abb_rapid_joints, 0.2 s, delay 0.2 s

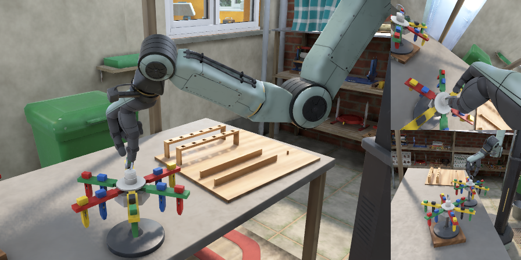R joints -97 25 92 -33 -97 54, 103 607 249, 0 -1 -100, 83 55 0, 8, tips 19 37 149, 21 75 150, 8 53 89, -13 48 80. Torso joints 818. Base. Camera -681 539 582, 93 -11 -34, -13 -99 -2
MoveAbsJ [-97.4,24.9,91.8,-33.0,-97.4,53.9], vmax, fine, tool0;
g_MoveTo 7.7;
Set_thumb [19.5,37.1,148.8];
Set_index [21.1,74.7,150.0];
Set_middle [8.2,53.0,88.9];
Set_ring [-13.3,48.4,79.7];
Set_torso [818.4];
Set_base [0.0,0.0,0.0];

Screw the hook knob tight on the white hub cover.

MoveAbsJ [-90.5,19.0,101.0,-13.2,-85.3,19.1], vmax, fine, tool0;
g_MoveTo 7.2;
Set_thumb [19.9,37.9,148.8];
Set_index [21.1,74.8,150.0];
Set_middle [8.2,52.9,89.3];
Set_ring [-13.3,48.7,79.6];
